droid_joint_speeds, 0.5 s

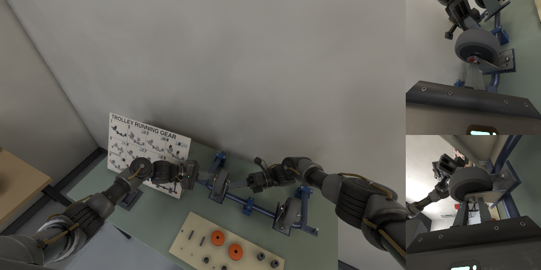R joints 53 16 -90 42 -45 62 83, 505 -45 134, -25 94 -21, 37 -11 -92, 23. L joints 23 19 -32 75 -51 2 134, 535 40 135, 28 -89 -37, -55 17 -82, 0. Torso joints 927. Base. Camera 131 13 817, 68 10 -73, 15 -99 0

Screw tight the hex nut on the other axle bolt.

[-0.15, 0.49, 0.12, 1.34, 0.64, -1.68, -0.74, 0.79, 0.00, 0.00, 0.00, 0.00, 0.00, 0.00, 0.01, 1.00, -0.003, 0.000, 0.000, 0.000]
